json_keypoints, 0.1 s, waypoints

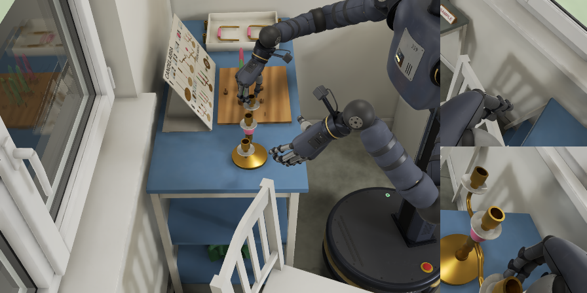R 556 -197 186, 0 -1 -100, 86 51 -1, 23, tips 14 26 124, 24 65 125, 6 64 125, -10 40 61, -21 39 54. L 551 218 394, 25 -80 -55, -75 -52 42, 96, tips 15 12 123, 21 -106 124, 4 -106 125, -13 -107 122, -28 -104 102. Base. Camera 843 1122 1332, -9 -69 -72, -98 18 -6
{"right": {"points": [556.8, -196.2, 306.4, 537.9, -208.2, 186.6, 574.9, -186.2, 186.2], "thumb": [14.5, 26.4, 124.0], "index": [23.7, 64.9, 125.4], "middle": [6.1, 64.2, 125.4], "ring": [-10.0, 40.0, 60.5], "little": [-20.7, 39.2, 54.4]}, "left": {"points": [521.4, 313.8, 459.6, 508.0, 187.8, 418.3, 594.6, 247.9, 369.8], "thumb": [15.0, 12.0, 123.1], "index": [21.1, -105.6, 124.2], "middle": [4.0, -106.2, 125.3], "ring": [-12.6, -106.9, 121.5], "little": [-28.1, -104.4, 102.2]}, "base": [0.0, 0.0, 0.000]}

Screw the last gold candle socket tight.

{"right": {"points": [557.4, -195.5, 306.2, 542.3, -196.9, 186.3, 570.9, -195.4, 186.1], "thumb": [16.7, 37.3, 121.4], "index": [22.8, 59.9, 124.2], "middle": [6.1, 58.2, 123.6], "ring": [-10.0, 41.0, 57.5], "little": [-20.7, 39.1, 52.4]}, "left": {"points": [521.0, 314.8, 459.7, 507.7, 188.8, 418.4, 594.3, 248.9, 370.0]}}
